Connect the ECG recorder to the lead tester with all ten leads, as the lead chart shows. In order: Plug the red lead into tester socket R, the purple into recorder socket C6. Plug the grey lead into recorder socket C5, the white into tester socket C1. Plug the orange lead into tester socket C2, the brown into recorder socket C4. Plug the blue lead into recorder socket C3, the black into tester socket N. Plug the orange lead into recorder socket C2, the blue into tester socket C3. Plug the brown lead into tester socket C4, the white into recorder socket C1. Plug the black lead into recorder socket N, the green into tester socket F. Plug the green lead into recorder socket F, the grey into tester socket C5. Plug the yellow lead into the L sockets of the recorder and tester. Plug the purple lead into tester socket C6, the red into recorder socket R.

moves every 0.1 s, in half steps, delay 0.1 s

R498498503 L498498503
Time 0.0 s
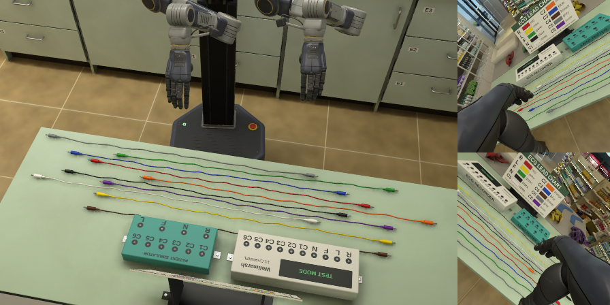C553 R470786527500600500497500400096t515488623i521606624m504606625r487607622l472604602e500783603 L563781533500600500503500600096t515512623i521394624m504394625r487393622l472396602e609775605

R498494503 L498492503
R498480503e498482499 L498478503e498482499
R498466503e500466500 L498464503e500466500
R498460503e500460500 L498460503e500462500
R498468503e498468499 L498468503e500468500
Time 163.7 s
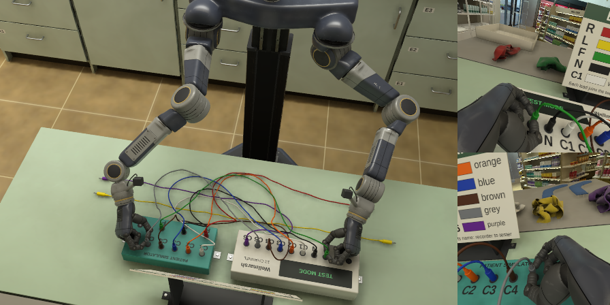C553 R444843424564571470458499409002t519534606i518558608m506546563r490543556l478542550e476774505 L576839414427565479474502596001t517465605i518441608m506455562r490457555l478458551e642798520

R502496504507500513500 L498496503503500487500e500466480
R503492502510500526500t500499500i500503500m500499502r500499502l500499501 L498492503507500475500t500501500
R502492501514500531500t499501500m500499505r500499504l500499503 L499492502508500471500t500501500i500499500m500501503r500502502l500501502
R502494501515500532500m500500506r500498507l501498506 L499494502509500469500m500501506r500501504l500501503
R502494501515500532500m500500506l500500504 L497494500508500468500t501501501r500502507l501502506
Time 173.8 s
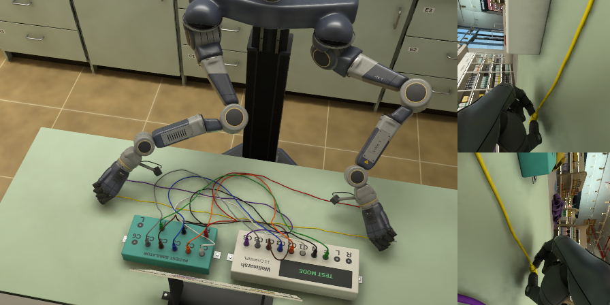C553 R398853475430571508482494402000t517535606i519558608m507544568r490540560l479540554e508810521 L630853434569571484517506598000t516465606i519443608m507456567r490460560l479461554e645773515

R516442500t502508496i502491495m500500497r500501497l500501498e509476489 L482440506t503492495i502508495m500500497r500499497l500499498e498462499
R513456500m500500497e516470487 L486456504t502491495
Rm500501498l500501499 L493480502m500499498l500499499
Rr499501499l500501499 Lr499498499
L499498502
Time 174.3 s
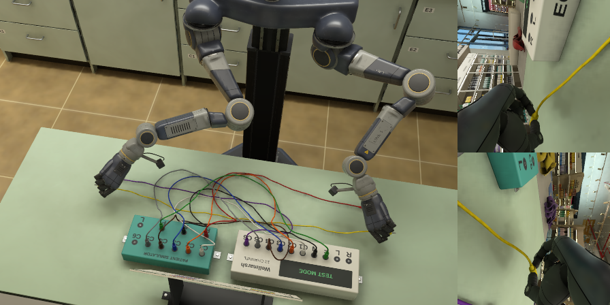C553 R401843475430571508482494402001t518535606i519557608m507544563r491541557l478541551e512802519 L627843435569571484517506598001t518465606i519443608m507456563r491459557l478459551e645765516

hold
Rr500502500
R499494502500500497500 L498492503500500503500
R503472500495502483500 L494468501499498517500
R508452499489506471500 L490444500498494532500
R514446498486508466500t501509495i501490494 L487440500499494537500t501490494r500499500l500499500e518462535
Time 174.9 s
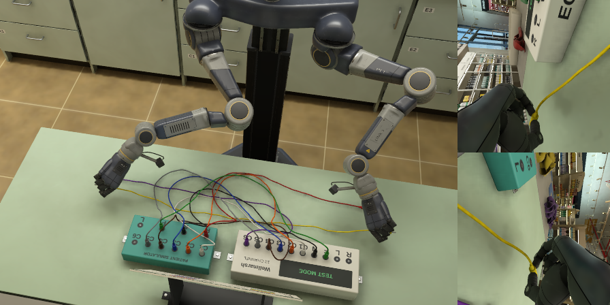C553 R401841474433574508481493402001t518535606i519557608m507545563r490543556l478541551e512798516 L627840434565574484516507598001t518465606i519443608m507455563r490458556l478459551e646764517

R517452495487508464500t501508495i501491495 L483444499499494537500t501491495i501507496
R518458494487506464500e475414473 L480450497499494537500
R517464491489506466500 L478458495499494537500
R520470490489508466500 L478464495497494539500
R523474490487508464500 L477468497497494539500
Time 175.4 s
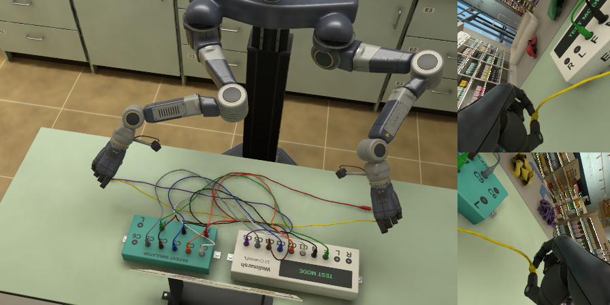C553 R407829472461592501472489405001t518535606i519557608m507545563r490543556l478541551e507776509 L621827433537592486507512599001t518465606i519443608m507455563r490457556l478458551e651756526

R523476490486506466500 L478474495499494537500e507504513
R523480487486506466500 L475478493499494537500e507508511
R521486486487508464500 L473480492497494536500e507516508
R521490483487506464500 L473486492497494539500e506526505
R521492483486506466500 L475490490497494539500
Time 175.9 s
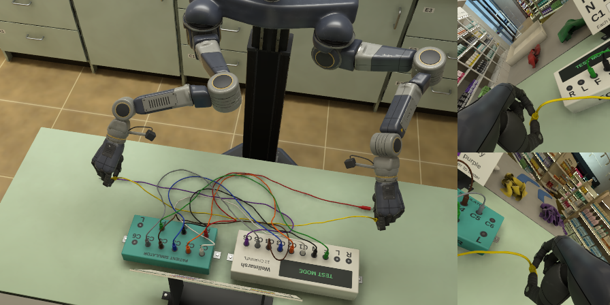C553 R415824468492599491462488408001t518535606i519557608m507545563r490543556l478541551e500763507 L614821431503599486496514599001t518465606i519443608m507455563r490457556l478458551e653758530

R521494483488508467500 L477492490499494537500
R519496482487508464500e468476498 L476496489499494537500
R516500480487506464500e461480497 L477500487497494539500
R515506478486506466500e464488497 L477504484496494538500
R515510478486506466500 L480506484497494536500
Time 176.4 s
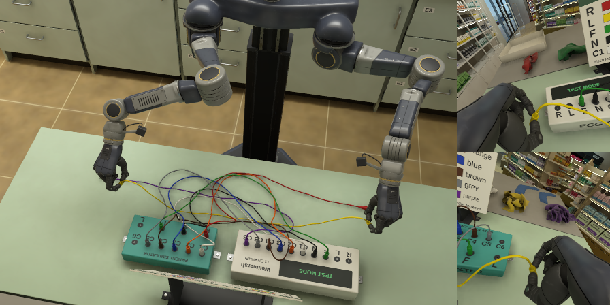C553 R422823462523595478453491412001t518535606i519557608m507545563r490543556l478541551e492756506 L606820428468593484486512598001t518465606i519443608m507455563r490457556l478458551e655769532

R513512477487506464500 L478510483499494537500
R510516477489508466500 L478516483499494537500
R510522475488508467500 L479522481499494537500e487562494
R508528473488506467500 L480526480497494536500e482564491
R507532472490504477500 L480530477497496526500
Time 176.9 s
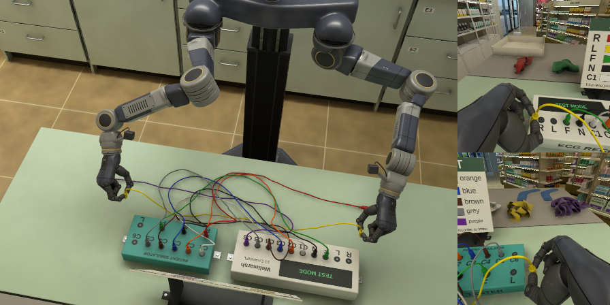C553 R427826454549580465445498417001t518535606i519557608m507545563r490543556l478541551e482757505 L599823422439577480477506597001t518465606i519443608m507455563r490457556l478458551e653784531

R507536472494504485500e478522498 L481536475499498517500
R507534475 L483534479
R504526482 L488528486499498502500
R501514493 L495512493
hold
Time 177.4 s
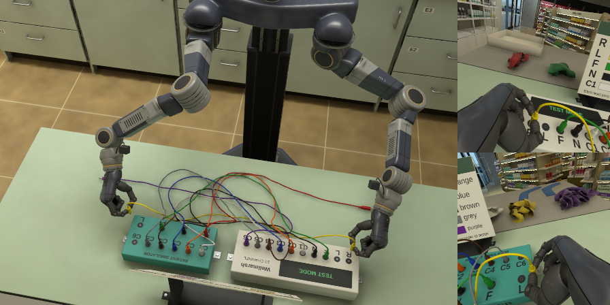C553 R429835446559571460443501418001t518535606i519557608m507545563r490543556l478541551e477763505 L594832415429567478474504596001t518465606i519443608m507455563r490457556l478458551e648796528

hold
hold
hold
R516498490 L478498495
R532500479499500502500 L457500489500500503500
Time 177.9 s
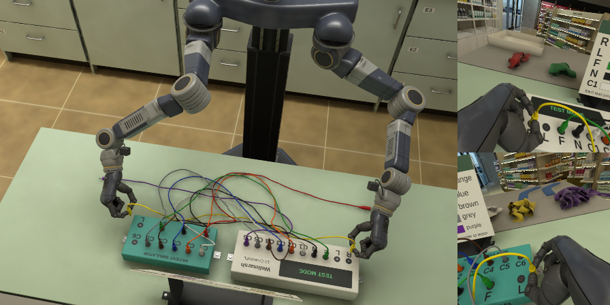C553 R429836446558571460443501418001t518535606i519557608m507545563r490543556l478541551e477763505 L594832415429567478473504596001t518465606i519443608m507455563r490457556l478458551e647796527

R535504479 L457504489
R524510486 L468508492500500503500
R516512492498500499500e503504500 L478510495e488504486
R508512496 L487510500499500502500e492504491
R503506500
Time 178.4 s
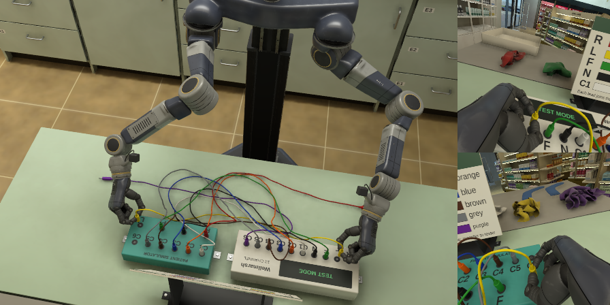C553 R436837441558571460443500418001t518535606i519557608m507545563r490543556l478541551e482764505 L585834412428565478474503596001t518465606i519443608m507455563r490457556l478458551e644796522

R500502503 L498500503
L499500502
hold
hold
R498502503
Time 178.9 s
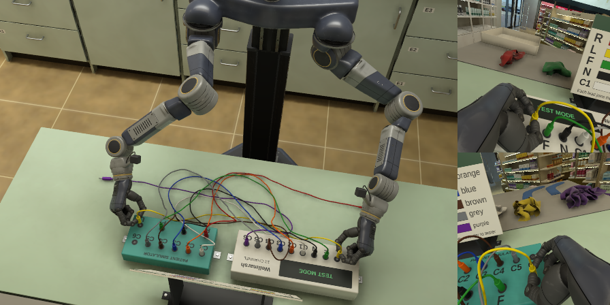C553 R436838441558571459443500418001t518535606i519557608m507545563r490543556l478541551e482764505 L585835412427565478474503596001t518465606i519443608m507455563r490457556l478458551e644797522

R498504503 L500500503500500497500
R499504502499500502500 L500502503
R499504502 L499504504
R500506503 L498506503
R500506503 L499506502
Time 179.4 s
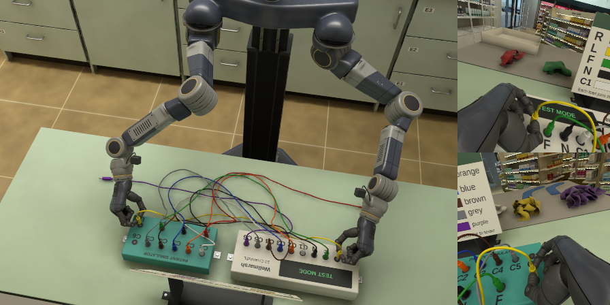C553 R436840441558571459443499418001t518535606i519557608m507545563r490543556l478541551e482765505 L585836412428566478474504596001t518465606i519443608m507455563r490457556l478458551e644797522

R499508502 L499506502
R499510502 L498508503
R500512503 L499510504
R500514503t501511495i501490494 L498514503t500489494i501509496
R500516503t501512494i502488493 L499516502t500487492i501511494
